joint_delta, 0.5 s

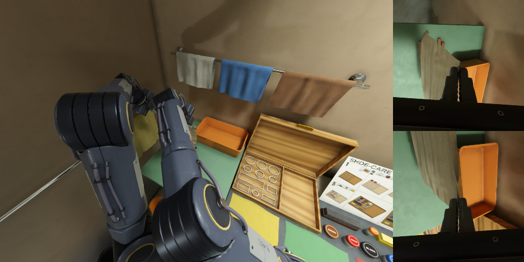R joints -84 66 -65 63 16 69 -40, 477 168 323, 51 -13 -85, 82 -23 53, 2. L joints -38 25 -76 86 -143 -58 28, 535 370 322, 51 -14 -85, 82 -22 53, 3. Torso joints 579. Base. Head 15 45. Camera 51 23 736, 68 18 -71, 26 -97 0

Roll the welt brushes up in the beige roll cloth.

R500500500500500500500502 L500500500500500501500501 B500500500 E501500
